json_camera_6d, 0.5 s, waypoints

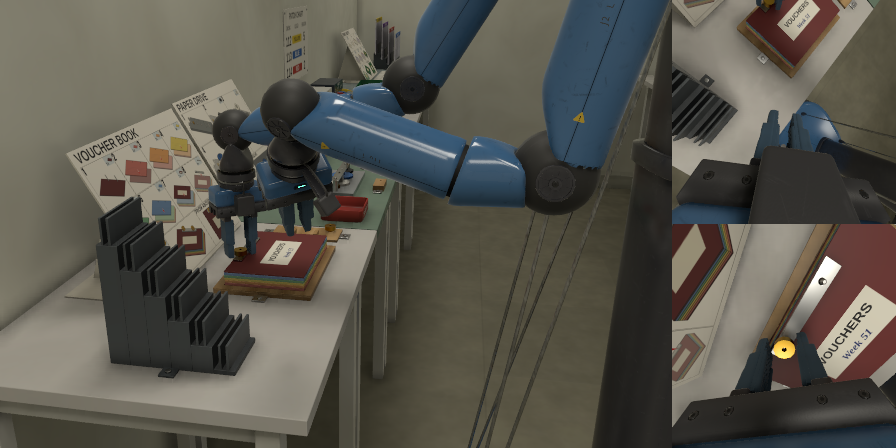R -180 45 1276, 0 94 34, 88 -16 44, 32. L -58 -3 1008, -2 62 79, 93 -27 23, 16. Base. Camera 533, 0 -94 -34
{"right": {"position": [-0.180, 0.045, 1.276], "rotation": [-0.470, -0.298, 0.831, 0.883, -0.162, 0.441], "gripper": 0.032}, "left": {"position": [-0.058, -0.003, 1.008], "rotation": [-0.356, -0.740, 0.571, 0.934, -0.272, 0.231], "gripper": 0.016}, "base": [0.000, 0.000, 0.000]}

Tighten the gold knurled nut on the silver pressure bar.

{"right": {"position": [-0.179, 0.046, 1.276], "rotation": [-0.586, -0.273, 0.763, 0.811, -0.203, 0.549], "gripper": 0.013}, "left": {"position": [-0.059, -0.003, 1.009], "rotation": [-0.356, -0.740, 0.571, 0.934, -0.272, 0.231], "gripper": 0.016}, "base": [0.000, 0.000, 0.001]}
